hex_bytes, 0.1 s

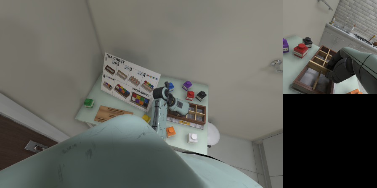R 250 810 402, 11 98 16, 94 -6 -33, 0, tips 19 45 149, 31 64 150, 8 66 149, -13 52 67. Base. Head 62 57. Camera 893, 0 84 55, 100 0 0

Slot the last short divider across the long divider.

7FB7FD83C7FB7F5800FFF800800800800800800800800800800800800800800800800800
